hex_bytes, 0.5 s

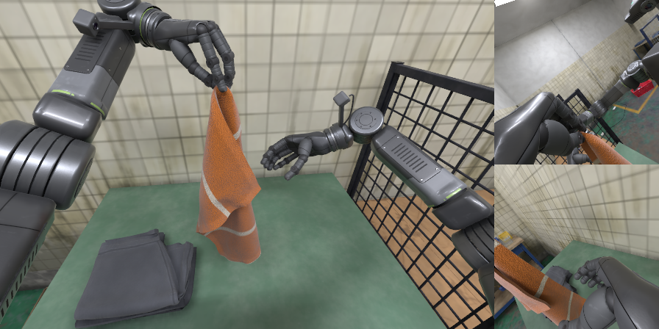R 73 309 434, -66 53 -53, -56 11 82, 70, tips 15 4 124, 21 89 125, 4 89 125, -13 90 122, -27 89 109. L -46 97 384, 52 82 -24, -75 57 34, 0, tips 13 -41 124, 22 -52 126, 3 -48 126, -12 -47 122, -27 -48 109. Base. Head -6 34. Camera 1502, 0 57 82, 100 0 0

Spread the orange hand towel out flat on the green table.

9B17A486697A6DC6CD46D800800800800800800800800800800800800800800800800800800800800800FFF800800800800800800800800800800800800800800800800800800800800
